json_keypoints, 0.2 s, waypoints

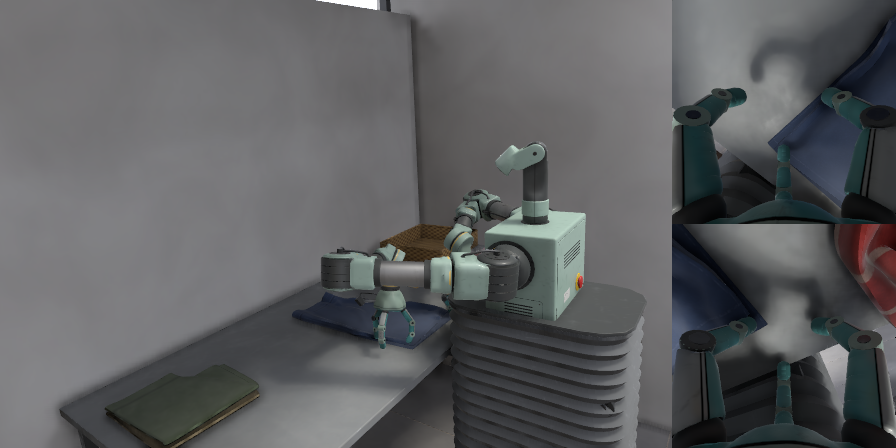R 292 -144 799, -6 -2 -100, -86 -51 6, 70, tips 0 -43 147, 37 21 146, -37 21 147. L 388 167 808, -5 20 -98, 96 -27 -10, 96, tips 0 55 147, 47 -27 146, -50 -29 146. Base. Camera -372 1257 1492, 63 -74 -24, -77 -63 -8
{"right": {"points": [299.5, -141.5, 919.0, 330.7, -121.2, 796.4, 253.6, -166.7, 802.2], "thumb": [0.0, -43.4, 146.5], "index": [36.6, 21.4, 146.4], "middle": [-37.2, 21.1, 146.6]}, "left": {"points": [393.9, 143.2, 925.3, 443.1, 151.4, 801.8, 332.5, 182.5, 813.9], "thumb": [0.0, 54.9, 146.7], "index": [47.4, -27.4, 146.3], "middle": [-49.8, -29.0, 146.4]}, "base": [0.0, 0.0, 0.000]}

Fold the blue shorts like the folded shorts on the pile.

{"right": {"points": [299.5, -140.9, 927.9, 331.1, -120.8, 805.3, 253.4, -166.5, 811.1], "thumb": [0.0, -42.9, 146.1], "index": [36.9, 21.6, 146.5], "middle": [-36.8, 21.5, 146.7]}, "left": {"points": [394.2, 144.1, 933.0, 435.7, 154.5, 810.4, 340.9, 181.7, 820.8], "thumb": [0.0, 50.9, 146.7], "index": [37.4, -21.4, 146.3], "middle": [-38.8, -23.0, 146.4]}}
